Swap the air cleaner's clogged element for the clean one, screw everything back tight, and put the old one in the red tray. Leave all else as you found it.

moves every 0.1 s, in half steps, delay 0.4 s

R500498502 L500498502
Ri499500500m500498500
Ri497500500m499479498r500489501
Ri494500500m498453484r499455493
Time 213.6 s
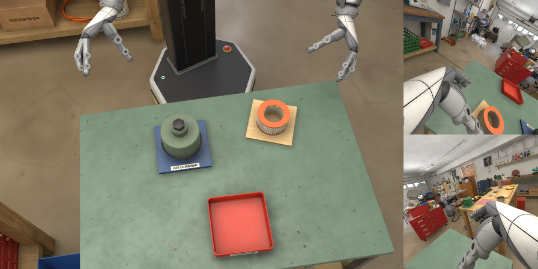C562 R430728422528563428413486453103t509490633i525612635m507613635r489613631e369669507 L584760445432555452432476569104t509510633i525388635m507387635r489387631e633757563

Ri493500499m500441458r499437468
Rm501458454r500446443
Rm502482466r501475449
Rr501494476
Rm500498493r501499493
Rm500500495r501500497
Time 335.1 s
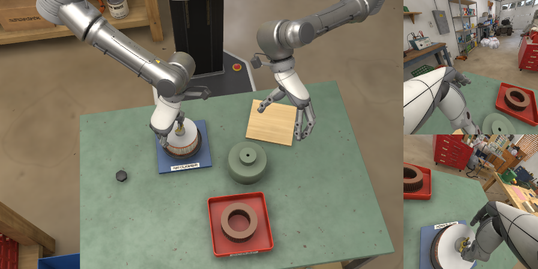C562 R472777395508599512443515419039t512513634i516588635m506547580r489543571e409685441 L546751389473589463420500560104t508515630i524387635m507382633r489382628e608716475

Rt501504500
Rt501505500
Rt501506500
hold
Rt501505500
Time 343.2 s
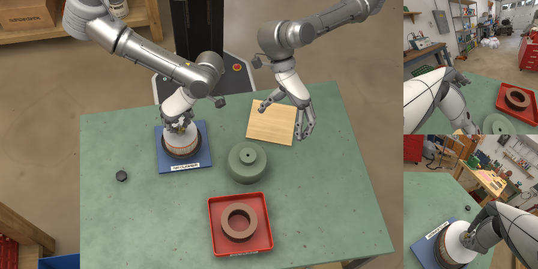C562 R475776399500600500408500462008t516533635i517567636m507547580r489543571e422693436 L546751388473589463420500560104t508515630i524387635m507382633r489382628e608716475

R500498502500542500500
Ri499497499
Rt501506499
Ri499496498
R500498502500502500500
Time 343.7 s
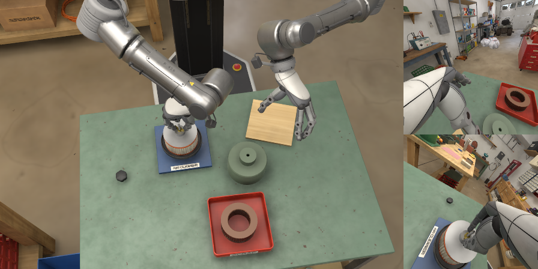C562 R475776399500600500401500513008t516533634i517568636m507547580r489543571e432694435 L546751389473589463420500560104t508515630i524387635m507382633r489382628e608716475

R500498502500518500500t501507499i498496499e514508497
R500498502500538500500e522504500
R500498502500550500500
R500498502500552500500i499495499
R498498502500540500500t501507498i499494498
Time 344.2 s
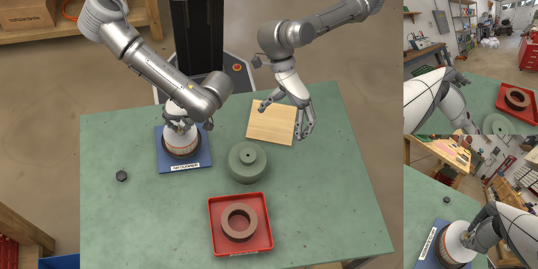C562 R475776399500600501402500517008t516533635i517568635m507547580r489543571e433694435 L546751389473589463420500560104t508515630i524387635m507382633r489382628e608716475

R498498502500520500500
Ri499493498
Rt502509497
Ri499494498 Lt500499500i501498499m500501500
R500498502500480500500t501505498i499498499 Lt501495503i500505501m500505503r500503502
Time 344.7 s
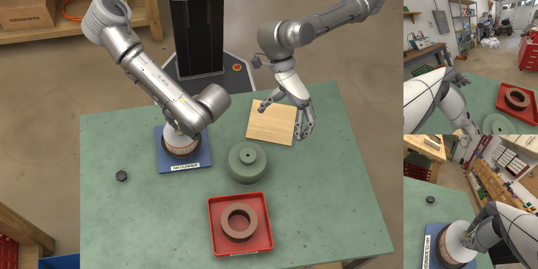C562 R475776399500600500414500551008t516533635i516568636m507547580r489543571e435697434 L546751389473589463420500560104t508515630i524387635m507382633r489382628e608716475

R500498502500452500500t500500498i498502498 Lt501492503i500508500m500508502r500507503
R500496502500454500500t499495499i498508499e507478507 Lt501490503i500508500m500510502r500510503
R499496504500476500500t498488499i498513499 Lt502489502m500511501r500511501
Rt498484501i499516501 Lt501493500i501500499m500506500r500505500
Rt497484501i500514501 Lt501496500i501500500m500505500r500504500
R498484500t498486501i501511501 Li500501500m500501500r500503500
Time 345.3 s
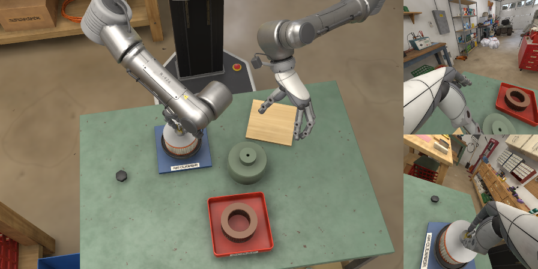C562 R475776399500600501407500537007t516534633i516568635m507547580r489543571e435695435 L546751389473589463420500560104t509511632i524394637m507387635r489385630e608716475

R498466502 Lt500491501i499506501m500504500
R498452502 Lt500499500i499500500m500501500
R498450502t500499500 Lt500501500i500499500
R493460497500496500500
R484472491500488500500
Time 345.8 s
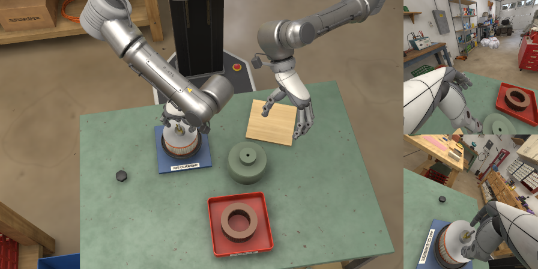C562 R475775399500600501404500527037t513514634i516588635m507547580r489543571e435692436 L546751388473589464420500560087t510500634i525398636m507397635r489396631e608716475

R469490480500476500500
R460508471498466500500
R455520468498462500500 L487512498
R453524469500462500500 L472532493
R453526467500462500500 L454554487
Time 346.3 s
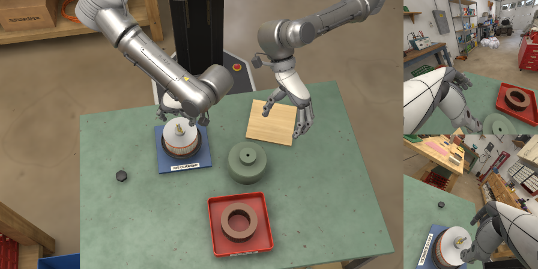C562 R474765398500600501403500523042t512510634i516591636m507547580r489543571e433687437 L546751389473589463420500560085t510500634i525399636m506399635r489397631e608716475

R452526465498462500500 L442570483
R453526467498460500500 L437578482
R455526468498460500500 L438580484
R455526468498462500500 L451570487
R455526468500462500500 L468558494
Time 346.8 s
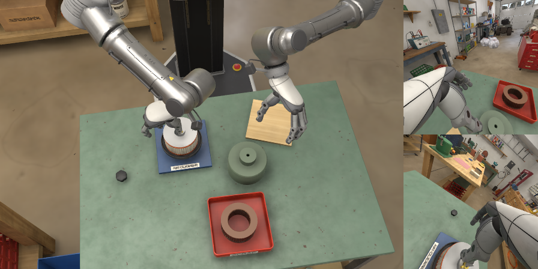C562 R463769390500600501400500490042t512510634i516591636m507547580r489543571e424686438 L541757387473589464420500560085t510500634i525399636m506399635r489397631e604719472

R455524468500462500500 L485534499
R455524468498462498500e460510506 L496512501
R455524470498462498500
R457524470498462498500
R462522473498466500500
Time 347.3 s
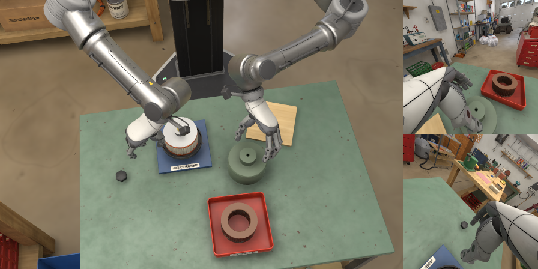C562 R451777380499600501410500456042t512510634i516591636m507547580r489543571e413688439 L527776382473589464420500560085t510500634i525399636m506399635r489397631e593730465

R469516480498474500500
R484508489498484498500
R495502497
hold
hold
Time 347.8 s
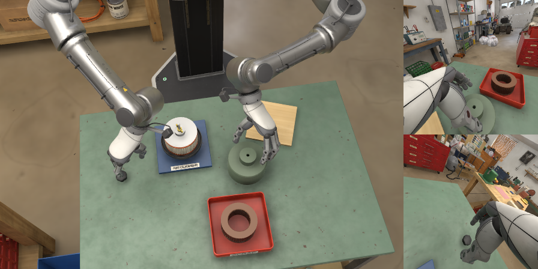C562 R440784371499600501430500429042t512510634i516591636m507547580r489543571e402690442 L527778382473589463420500560085t510500634i525399636m506399635r489397631e592731465

hold
hold
L503498504
hold
hold
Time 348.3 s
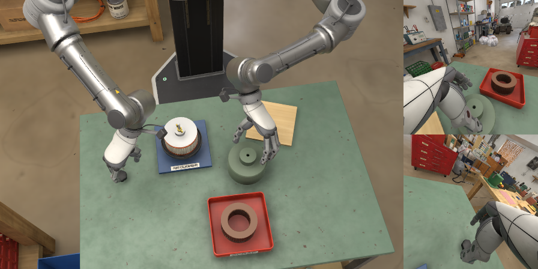C562 R437785369500600500435500424042t512510634i516591636m507547580r489543571e399691442 L527778382473589463420500560085t510500634i525399636m506399635r489397631e592731465

hold
L500516502t500499500i500501500m500502500r500503500
L498534502t501497500i500503500m500505500r500505500
L498544502r500505500
L498538502t501497500i500504500m500505500r500505500e494532501
L501522504t501497500i500504500m500505500r500505500
L501506504t501497500m500505500r500505500
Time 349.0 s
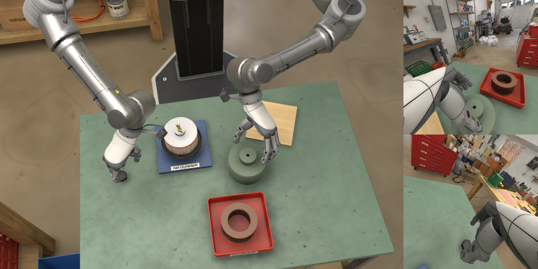C562 R437785369500600500435500424042t512510634i516591636m507547580r489543571e399691442 L527779382473589464420500560085t510500634i525399636m506399635r489398631e592731465

Lt501497500i500504500m500505500r500505500
L500498502t501496500i500504500m500505500r500505500
Li500504500m500505500r500505500
Lt501496500i500504500m500505500r500505500
Lt501496500i500504500m500505500r500505500
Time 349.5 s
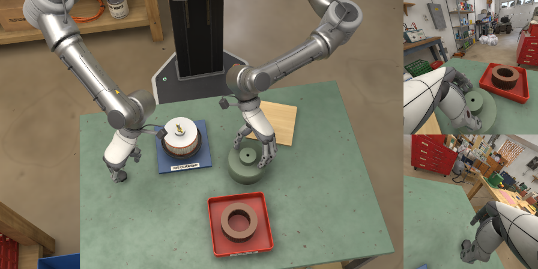C562 R437785369500600500435500424042t512510634i516591636m507547580r489543571e399691442 L527787382473589463420500560073t511495634i525404636m506407635r489406631e592736465

Lt501496500i500504500m500505500r500505500
Lt501496500i500505500m500505500r500505500
Lt501495500i500505500m500505500r499505500
Lt501495500i500505500m500505500r499505500
Lt501495500i500505500m500505500r500505500
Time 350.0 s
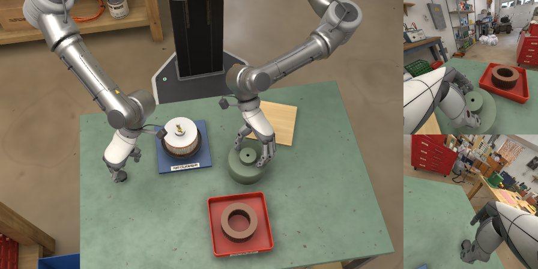C562 R437785369500600500435500424042t512510634i516591636m507547580r489543571e399691442 L527787382473589463420500560061t512489634i525410636m506414635r489414631e592736465

Lt501496500i500506500m500500499r500505500
Lt500501500i500506500r500505500
Lt500501500i500506500r500505500
Lt501493499i500504499m500503500r500502500
Lt502477496i499510497m500506499
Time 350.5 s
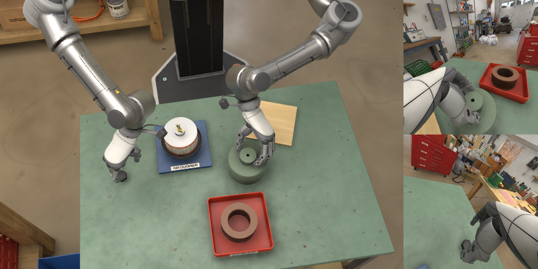C562 R437785369500600500435500424042t512510634i516591636m507547580r489543571e399691442 L527787382473589463420500560048t513483634i525418636m506421636r488421631e592736465

Lt503464491i499516495m500509498
Lt504463490i498519495m500510497
Lt503464490i498521495m500512497r500502500
L500496502t503464490i498522494r500503500
L500486502t503465490
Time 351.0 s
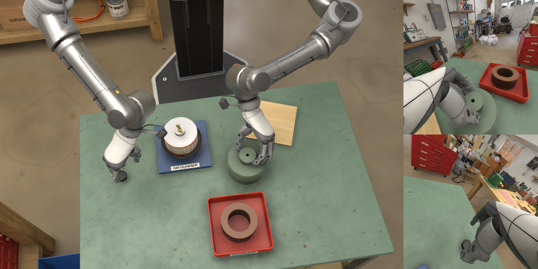C562 R437785369500600500435500424042t512510634i516591636m507547580r489543571e399691442 L527787382473589464420500560044t513482634i525422635m506421635r489426631e592736465

L501472504t503465490r500501500
L497452505500502500500t503465489
L487436507t503465489
L468420515500506500500t503465489m499513496
L449410520500510500500t503465490
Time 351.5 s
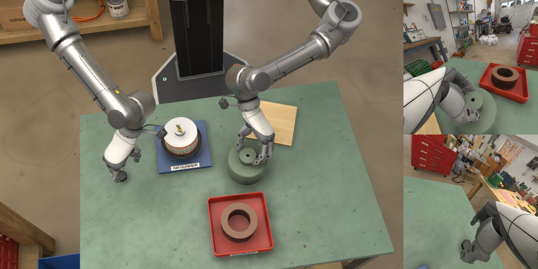C562 R437785369500600500435500424042t512510634i516591636m507547580r489543571e399691442 L526787382473589464420500560042t514480634i526422636m507421635r489429631e592736465

L434408526500512500500t503465490
L430410526500514500500t503465490m500513496
L428414527500514500500t503465489e455462480
L424420529500514500500t503465490
L416430531500516500500t503465490
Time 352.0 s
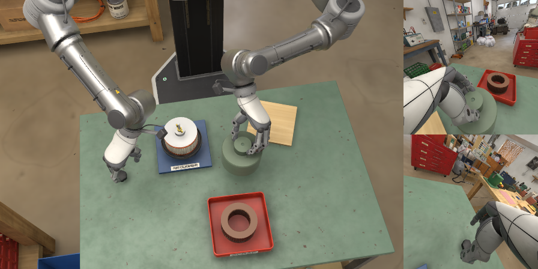C562 R437785369500600500435500424042t512510634i516591636m507547580r489543571e399691442 L520770384471589465422500563042t514480634i526422636m506421635r489429631e590726463

L411440534500518500500t503465490
L403456536500518502500t503465490
L403480536500518502500t503465490
L418524531500516500500t503465490
L442562524500512500500t503465490e463542489
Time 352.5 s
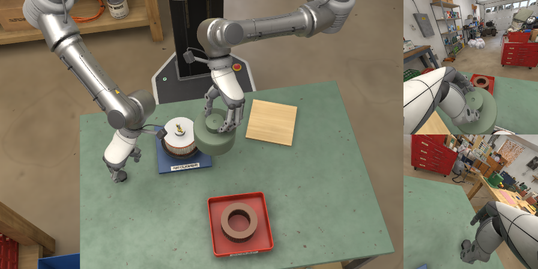C562 R437785369500600500435500424042t512510634i516591636m507547580r489543571e399691442 L500749391468589469431500572042t514480634i526422636m506421635r489429631e578715458

L470572514t503465490e482552493
L491560508t503465490e495544497
L501532506t503465490
Lt503465490i497522494
Lt503465490
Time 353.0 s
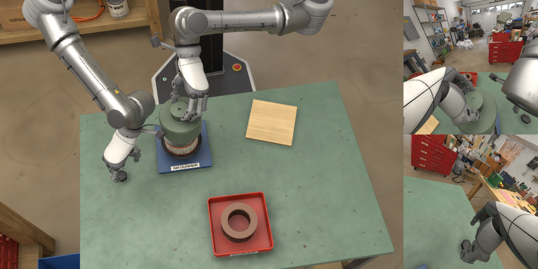C562 R437785369500600500435500424042t512510634i516591636m507547580r489543571e399691442 L477750399464589474442500581042t514480634i526422636m506421635r489429631e564714455

Lt503465490
Lt503465490
L502498502t503465490
Lt503465490
L501508504500500498500t503465490
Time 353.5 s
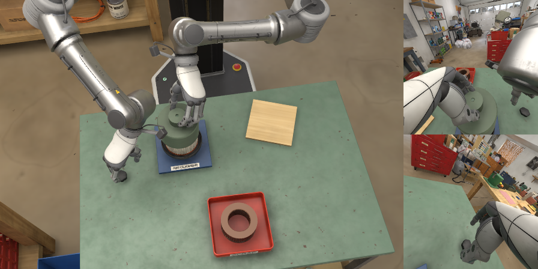C562 R437785369500600500435500424042t512510634i516591636m507547580r489543571e399691442 L476758400463589474443500582042t514480634i525422636m506421635r489429631e564720454

L501520504501500496500t503465490
L503532504t503465490
L502538502t503465490
L503538504t503465490
L503532504t503465490
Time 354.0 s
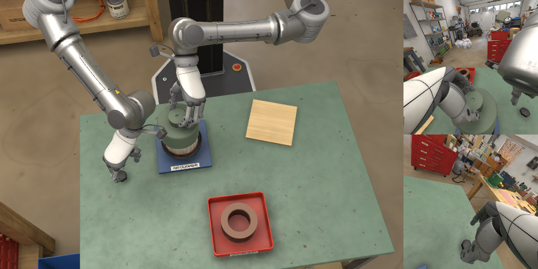C562 R437785369500600500435500424042t512510634i516591636m507547580r489543571e399691442 L476759399463589474443500582042t514480634i525422636m506421635r489429631e563720454

L501524504t503465490
L501516504t503465490
L501514504t503465490
L503514504t503465490
L502514502t503465490
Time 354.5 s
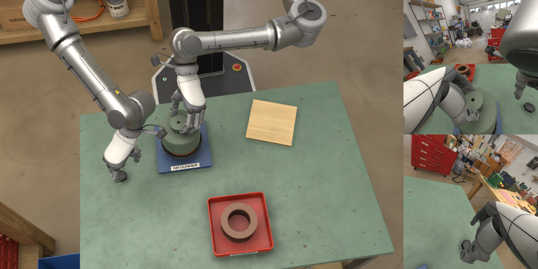C562 R437785369500600500435500424042t512510634i516591636m507547580r489543571e399691442 L476769399465590475443500582042t514480634i525422636m506421635r489429631e563725454

L502512502t503465490
Lt503465490
Lt503465490
Lt503465490
Lt503465490
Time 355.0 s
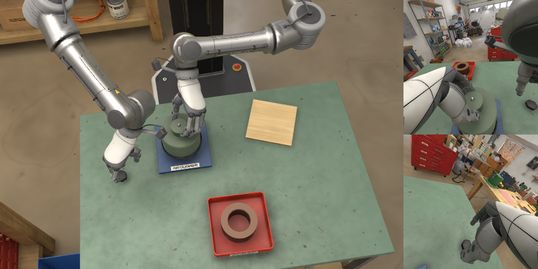C562 R437785369500600500435500424042t512510634i516591636m507547580r489543571e399691442 L476774400465590475442500582042t514480634i525422636m506421635r489429631e563727454

R499500504 L501500504t502473493i498517496m500510497
R489510508 L501498504t501491499i499506499m500504499
R476522513 Lt500501500i500499500m500499500
R464536515 Lr500499500
R461544518 Li500499500m500499500r500498500
R469544516 L502498502t500500499i500499500m500499500r500498500
R482534512 L502494502t500502500i500497500m500497500r500496500
